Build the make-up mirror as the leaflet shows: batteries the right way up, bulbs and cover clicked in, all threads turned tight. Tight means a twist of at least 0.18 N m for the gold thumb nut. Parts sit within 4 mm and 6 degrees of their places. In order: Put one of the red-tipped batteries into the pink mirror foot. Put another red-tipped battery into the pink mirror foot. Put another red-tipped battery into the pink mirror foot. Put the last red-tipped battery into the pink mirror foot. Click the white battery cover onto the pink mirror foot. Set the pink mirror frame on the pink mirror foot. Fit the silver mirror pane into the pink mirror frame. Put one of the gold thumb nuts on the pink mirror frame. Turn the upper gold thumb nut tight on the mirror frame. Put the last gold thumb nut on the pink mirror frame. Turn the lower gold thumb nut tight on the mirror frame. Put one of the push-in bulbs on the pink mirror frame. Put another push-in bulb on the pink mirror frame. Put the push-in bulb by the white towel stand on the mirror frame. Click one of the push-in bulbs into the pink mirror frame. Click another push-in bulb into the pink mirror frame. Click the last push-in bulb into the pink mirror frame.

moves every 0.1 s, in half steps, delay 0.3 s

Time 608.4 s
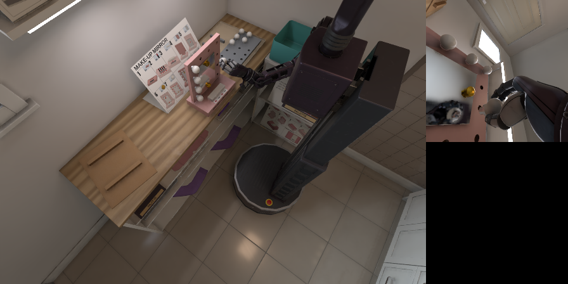C564 R500687445428466560458452423027t513518605i521557605m505558605r492536547l482535543e603694454

R446486498516492505500
R448494522
R460500525
R474500518t503522494i498489497m500490497
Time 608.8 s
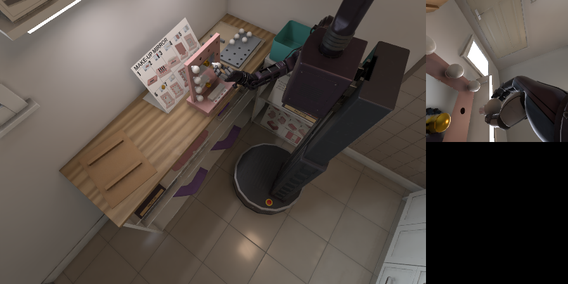C564 R492682434426449544471465411027t513518605i521557605m505558605r492536547l482535543e592694457

R487498509
hold
hold
hold
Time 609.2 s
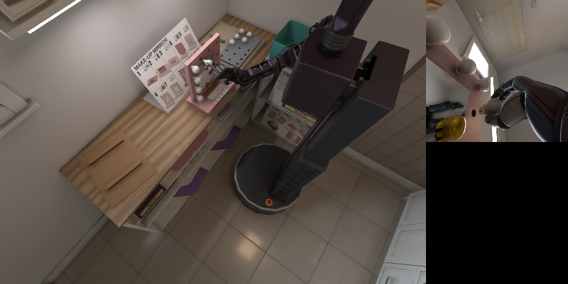C564 R484682439426449543471466410027t513518605i520557605m505558605r492536547l482535543e586692459

hold
hold
R500502496
hold
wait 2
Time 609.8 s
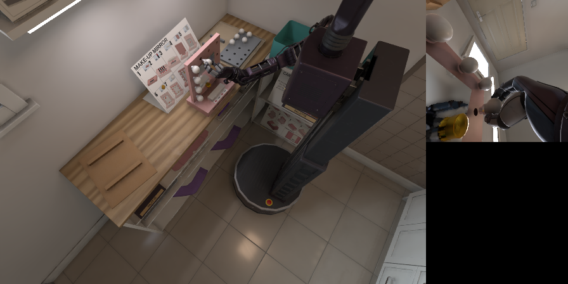C564 R484682439426449543471466411027t514518605i520557605m505558605r492536547l482535543e586693459

R492498503500500502500
R485496509
R483496509
R485498509502500500500
R492500503
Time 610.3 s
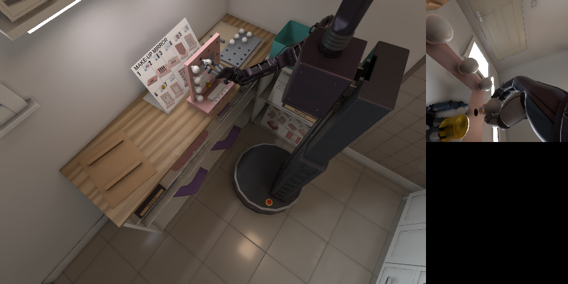C564 R483682440426448544471465411027t514518605i520557605m505558605r492536547l482535543e585692459

R496500500
hold
hold
R500500498
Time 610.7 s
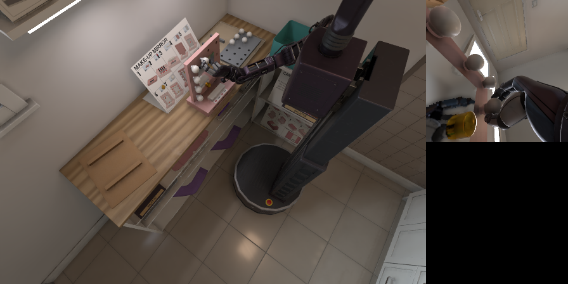C564 R481681442426448543472466410027t514518605i520557605m505558605r492536547l482535543e583692459

R502500498
R504498498
R502496498
R498498498
R496498496
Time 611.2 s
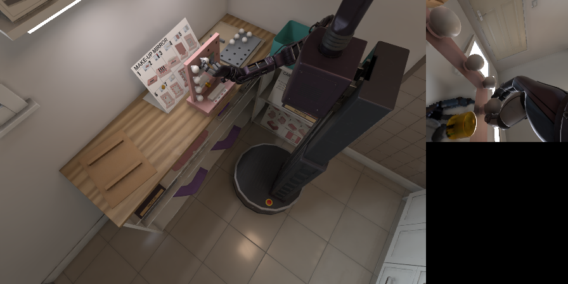C564 R481681441426448543472466410027t514519605i520557605m505558605r492536547l482535543e584692459

R497500494
Rt501522494
R498504496e503506492
Re503506492
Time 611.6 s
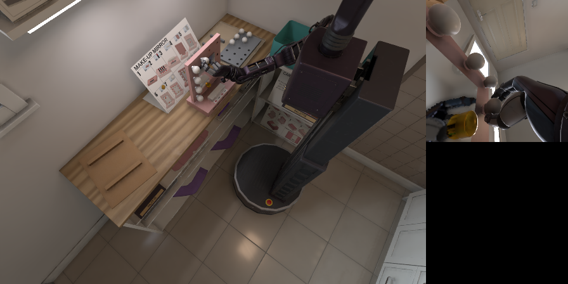C564 R481681441426448543471466410027t514518605i520557605m505558605r492536547l482535543e583692459

R500504498
R502502500
R502500502
R502498502
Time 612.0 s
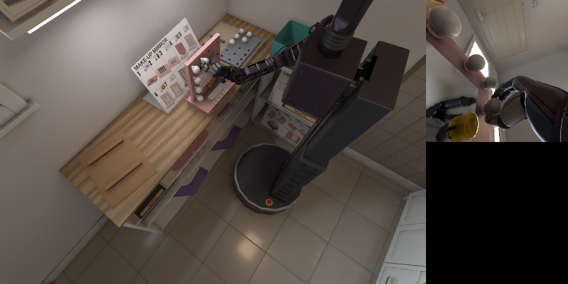C564 R481682441426448543471466410027t513518605i520557605m505558605r492536547l482535543e583693458

R500498500
R496498498
hold
hold
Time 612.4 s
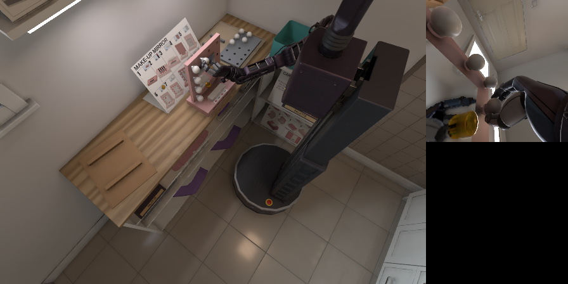C564 R481681442426448543472466410027t513519605i520557605m505558605r492536547l482535543e584692459

hold
R496498502498500498500t501511498i499494499m500495499
R492498503496500496500t500501500i500499500m500499500
R494498502496502496500t500498500i500502500m500502500
Rt500496500i500504500m500504500
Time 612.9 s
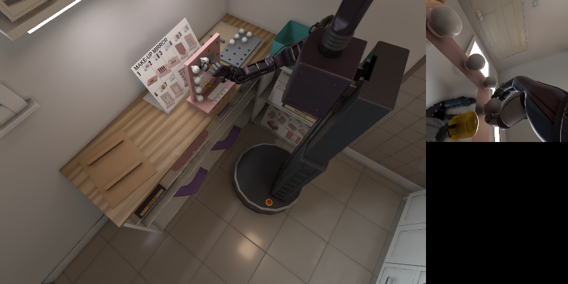C564 R480681442426448543471466411027t513518605i520557606m505558606r492536547l482535543e583692458

Rt500491499i500511499m500510499r500500501l500500501
Rt500493500r500497503l500500503
Rt500496500r500498505l500499503
Ri499501500r500499503l501498505
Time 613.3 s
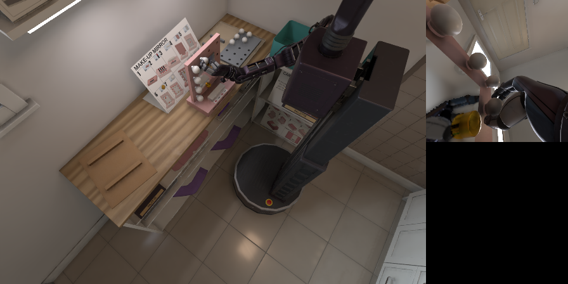C564 R480681442426451545470465411037t513513605i521563606m505563606r492536547l481535543e583693458

R502502496t500501500r500500502l500499503
R515510487r500500502
R534522481l500500501
R550530480496502498500r500500502
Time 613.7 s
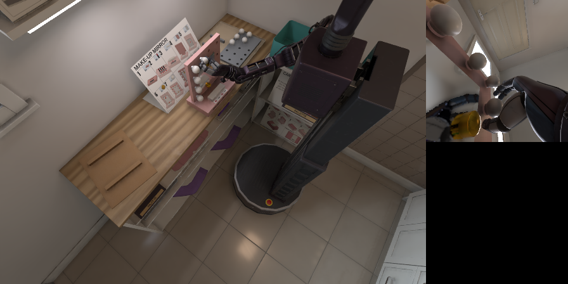C564 R480681442426451545470465411047t513509605i520569605m505569605r492534551l482534548e584693458

R559534489491506493500r500500503l501499502
R557530509483510489500r500500502l501500501
R554526529477514484500l500500501
R547524542473516482500
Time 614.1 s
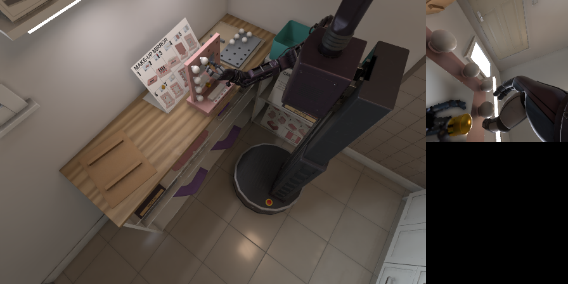C564 R489687439425454548467463413046t513510605i520568605m505569605r492534554l482533549e592694456

R542522548471518482500
R532522553473518482500
R525524560474518480500e543496487
R519524564474516480500
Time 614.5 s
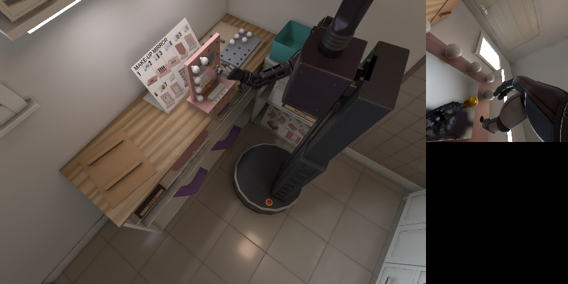C564 R500693448427474563453453426046t513510605i520568605m505569605r492534555l482533550e605694455

R517522566471516482500
R517522566473518482500
R517522566473518482500
R515522567474518480500
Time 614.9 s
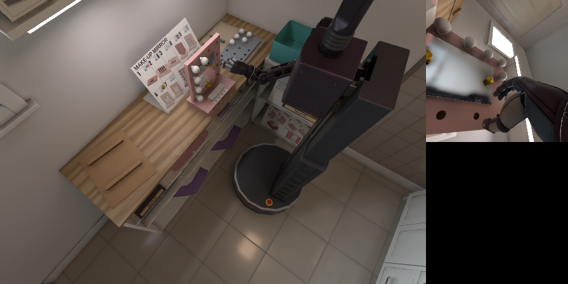C564 R505699462433499574438447442046t513510605i520568605m505569605r492534555l482533550e613692453

R515522567474518480500
R517522568472518480500
R517522566471516482500
R515522567471516482500
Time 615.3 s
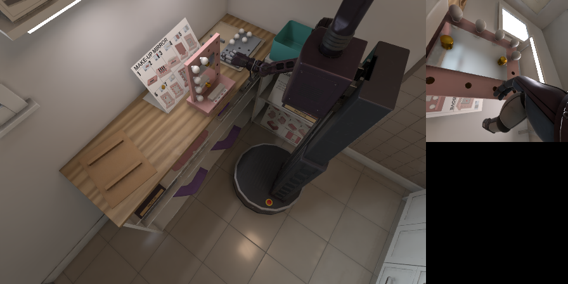C564 R509705477444523580424448462046t513510605i520568605m505569605r492534555l482533550e617692452

R514522569474518480500
R514524569474518480500
R514524569472518480500
R514522569472518480500
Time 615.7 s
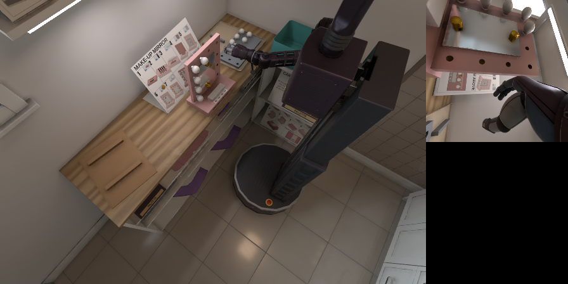C564 R513710492459546579413453482046t513510605i520568605m505569605r492534555l482533550e617687459

R514522569472516480500
R512522569471516482500
R512522571471518482500
R508524577472518480500
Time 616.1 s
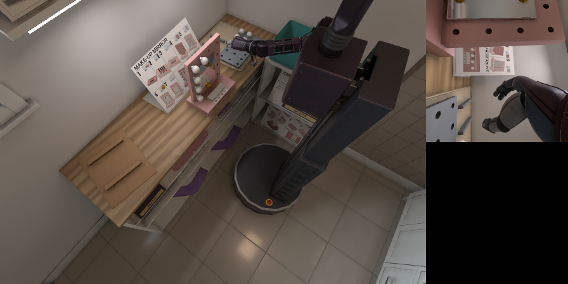C564 R517716507477566572406465502046t513510605i520568605m505569605r492534555l482533550e614678470

R502524578472516480500
R495522584472516480500
R489524589473516482500
R483532583475516484500
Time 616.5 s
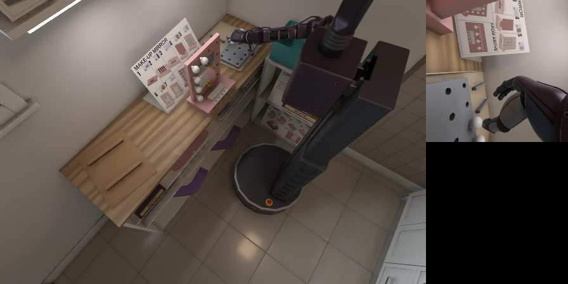C564 R519722523495581558404481519046t513510605i520568605m505569605r492534555l482533550e606670479

R484538571479514486500
R488538543487508491500
R495534516
R500522498
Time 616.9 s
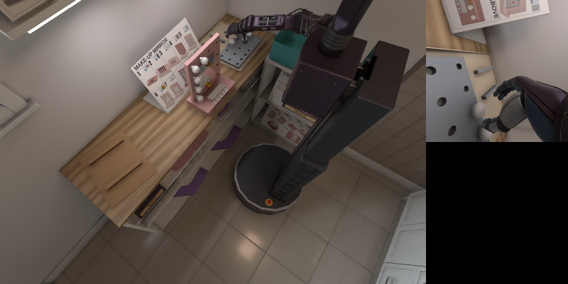C564 R517729541512590542405497532046t513510605i520568605m505569605r492534555l482533550e587666482

hold
R500500496
hold
hold
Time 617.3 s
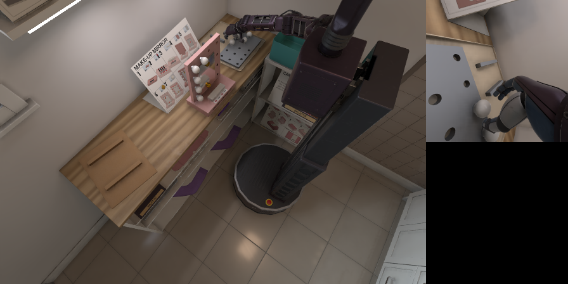C564 R517734544514591540406500533046t513510605i520568605m505569605r492534555l482533550e581667481

hold
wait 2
R500498496
hold
hold
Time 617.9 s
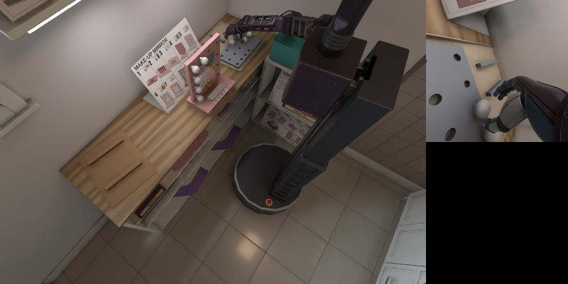C564 R517734543514591540406500533046t513510605i520568605m505569605r492534555l482533550e581668481

R504510494
R508524495500502498500t500505500i500495500m500495500
R506528495
R502524496i500495500m500495500
R502514496t499504500i500496500m500496500
Rt499504500i500496500m500496500
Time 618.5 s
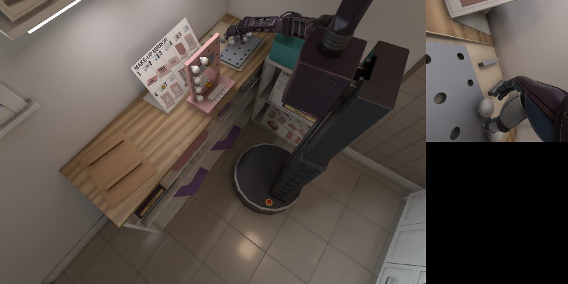C564 R518738543515591540406500534041t513512605i520566605m505567605r492534555l482533550e579669480

Rt500504500i500496500m500496500
Rt500505500i500496500m500496500
R500498498t500501500i500501500m500500501
Rt501509498i500497499m500497499l501500499
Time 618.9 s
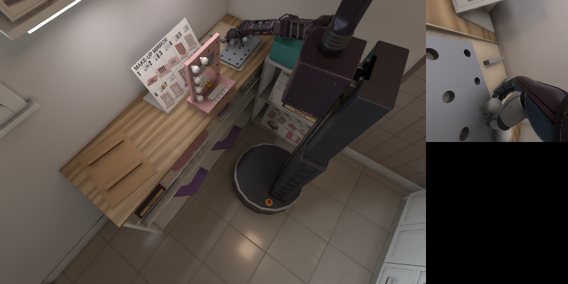C564 R518740543515590540406500534032t512517605i520560605m505561605r492534555l482533550e578670479

Rt501516495i499493498m500493497r500500498l501500498
Rt502521494i499490498m500490496
R500496498i499490498r500500497l500500498
R500490498i499489498m500489497l500500498
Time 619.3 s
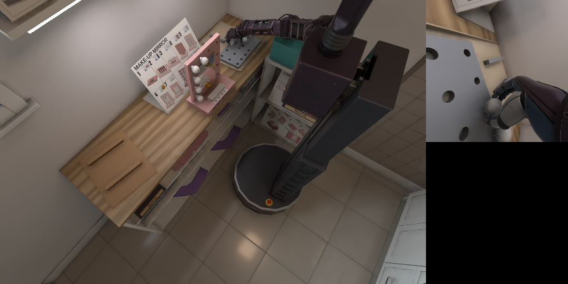C564 R518740543515590540406500534029t513519605i520560605m505561605r492534555l482533550e578670479

R500486496r500500498
R500482496r500500498l500500498
R500480496
R500476498t501520494r500500498l500501498
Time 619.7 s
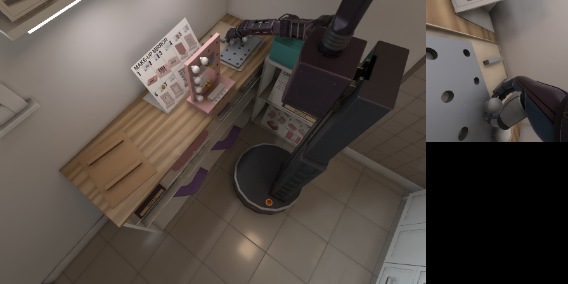C564 R518739543515590540406500534027t513520604i520559605m506560605r492533552l482533547e579670480

R500474498
R500482496
Rr500501498l500501498
hold
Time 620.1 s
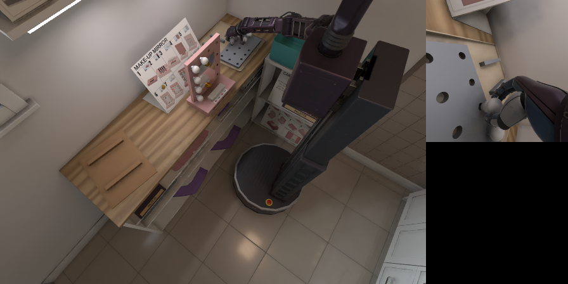C564 R518735543515590540406500534027t513520604i520559605m506560605r492533550l482534545e582668481

hold
R500474494
R499450486504498502500t502520494r499501500
R497440464513492509500
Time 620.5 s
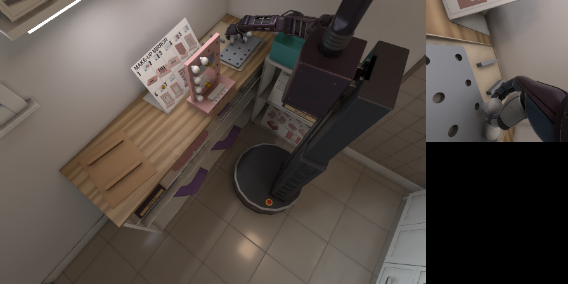C564 R518734543515590540406500534027t512520604i520559605m506560605r492534548l482535543e582668481

R497444438523488514500
R495452419529488518500
R493460415530488521500r500501499
R493466415530486521500e552520480
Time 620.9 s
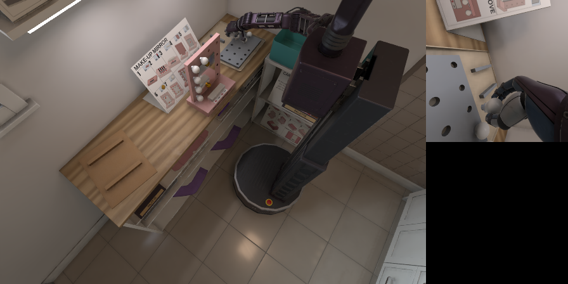C564 R517723536508587549405492529027t513520604i520559605m506560605r491535547l482535543e594666483

R493468415531486519500
R491468415531486519500
R491468415532486521500
R493468417532486521500
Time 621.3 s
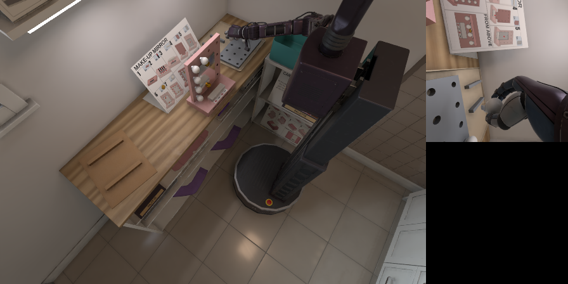C564 R515715519491574566405474516027t513520604i520559605m506560605r491536547l482535543e605670479

R493470417530486521500
R493470417531486519500
R491470415533486519500e513536461
R491470417532488521500e509534463
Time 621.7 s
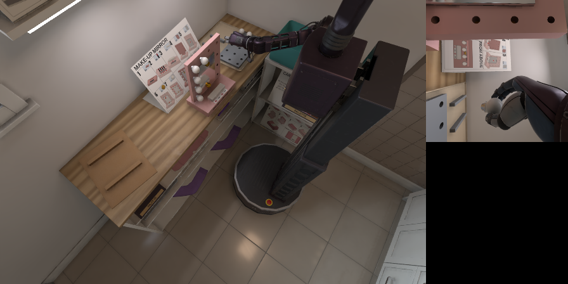C564 R513707503474555579409458499027t513520604i520559605m506560605r491536547l482535543e611678471

R491472417532488521500
R491472417533486519500
R491472419533486519500
R491472419533486519500
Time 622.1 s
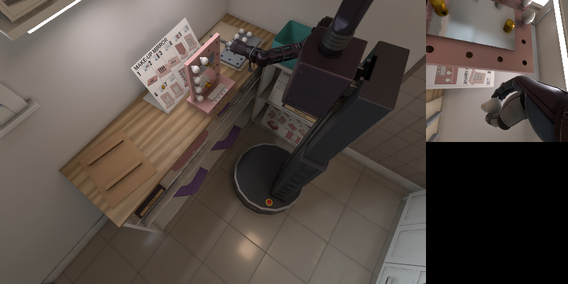C564 R511700485460531586417448480027t513520604i520559605m506560605r491536547l482535543e614685463

R491470419533486519500
R490470421530486521500
R488470421530486521500
R488470421533486519500
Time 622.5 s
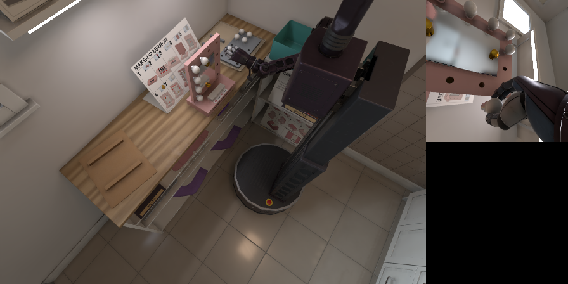C564 R509692468449504586428444459027t513520604i520559605m506560605r491536547l482535543e613690456

R486472425533486519500t503519495m499489496
R475472438529488518500
R463476459525490516500
R452484492517492509500
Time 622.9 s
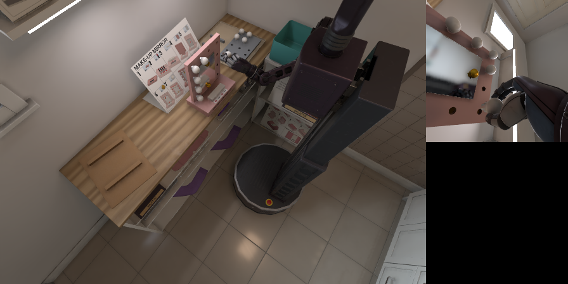C564 R507685452442477578441446440027t513520604i520559605m506560605r491536547l482535543e609693453

R450496520
R460500527
R472500520
R485498507
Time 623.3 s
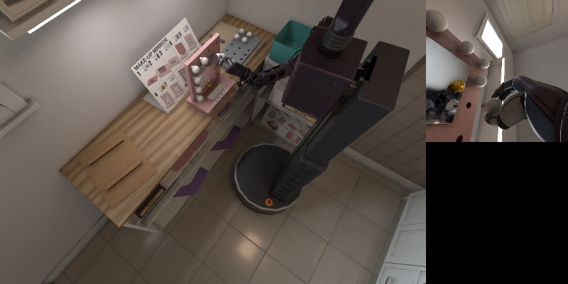C564 R498681449440463571448450431027t514519604i520558605m505559605r491536547l482535543e599695455

Rt500520494m500491496
hold
hold
hold
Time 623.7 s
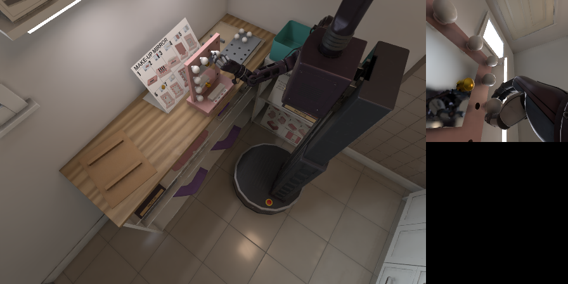C564 R494681451440464571448450431027t514519604i520558605m505559605r491536547l482535543e596694456

hold
R498502500
hold
hold
hold
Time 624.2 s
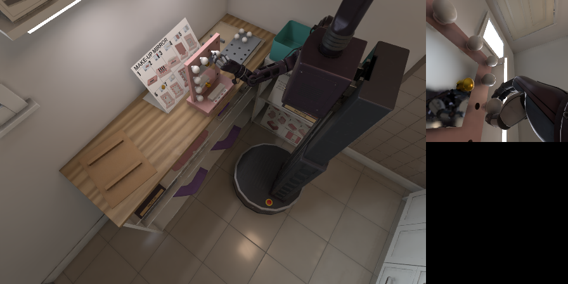C564 R494681451440464571448450431027t513519604i520558605m505560604r491536547l482535543e596694456

R490500503502502504500
R481502508503504506500
R479502510
R483500509
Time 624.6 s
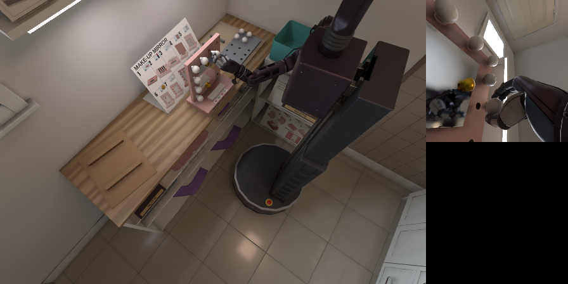C564 R493681452441463571448450431027t513519604i520558605m505560604r491536547l482535543e595695456

R490498505502500500500
hold
hold
hold
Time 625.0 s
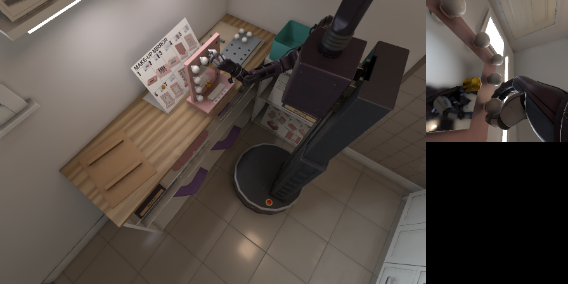C564 R490681454442461571448450431027t513519604i520558605m505560604r491536547l482535543e592695456

R502500498
R504500498
R502498498
R500496498
hold
R496498496
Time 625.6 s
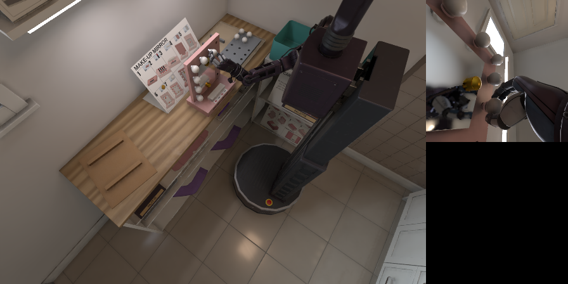C564 R490681454442460571449450430027t513520604i520558605m505560604r491536547l482535543e592694456

R497500494
R497502494
R498504496
R500504500
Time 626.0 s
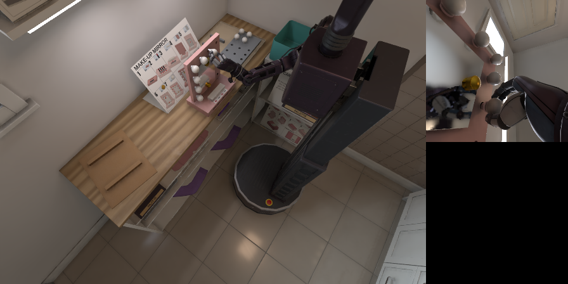C564 R490681454442460571448450430027t513519604i520558605m505560604r491536547l482535543e592695456

hold
R502502502
hold
R500498500
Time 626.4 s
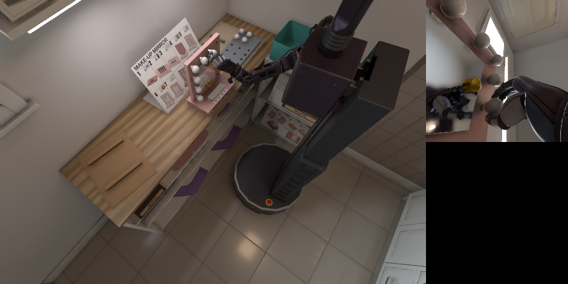C564 R490682454442460571448450430027t513519604i520558605m505560604r491536547l482535543e592695456

R498496500
R496496500
hold
hold
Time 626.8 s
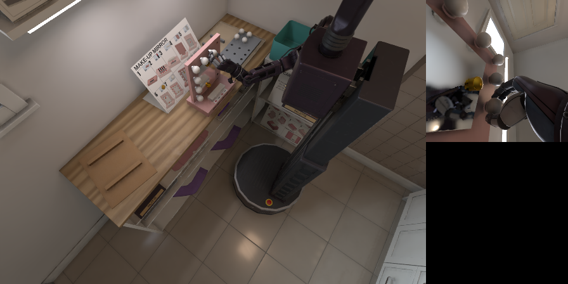C564 R490682454442460571449450430027t513520604i520558605m505560604r491536547l482535543e592694456

Ri498489497m500491498
hold
R498500498t501515497i499492498m500493498
R494498500498502498500t500505499i500497499m500497499
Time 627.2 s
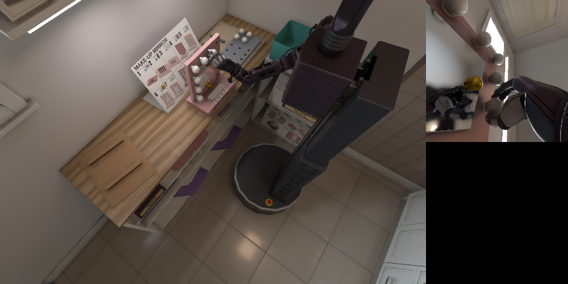C564 R490681454442460571448450430027t513520604i520558605m505560604r491536547l482535543e592694456

R492498501498504498500t500499500i500501500m500501499
R494498502498504498500t500497500i500503500m500503500
Rt500496500i500505500m500505500
Rt500491500i500510500m500509500r500500503l500499503
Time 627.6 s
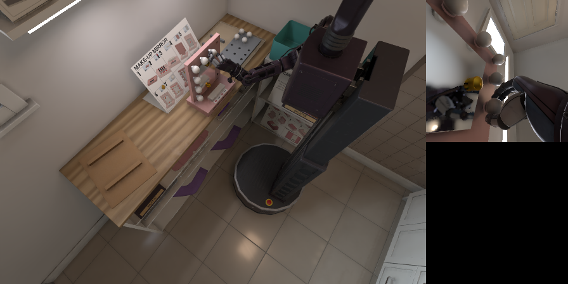C564 R489681454443462572447450431029t512518605i520559605m505560605r491536547l482535543e591695455

Rt500493500i500507500m500506500r500499503
Rt500496500r500498505l501498505
Rr500500503l500500503
R502502496r500500503l500500502
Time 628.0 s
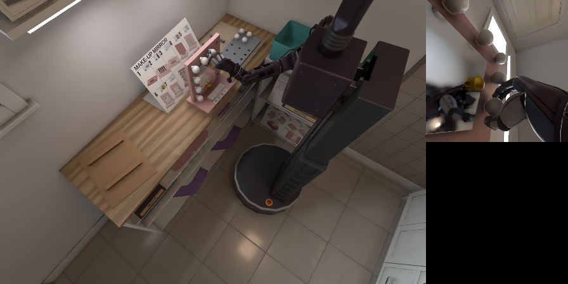C564 R489681455443462573446450432043t512512605i520567605m505568605r491536548l482535544e591695455

R514510481r500500503l500500501
R527516462r500500502l500500501
R545520445
R562520435r500500501l500500501
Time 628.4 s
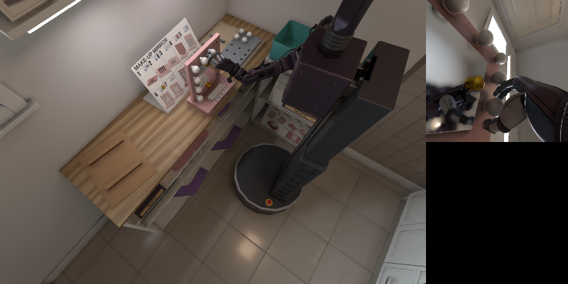C564 R489682454443462573446450432047t512509605i520568605m505569605r492535553l482534548e592695454

R576512432
R584504431r500499501
R586500433
R579500438
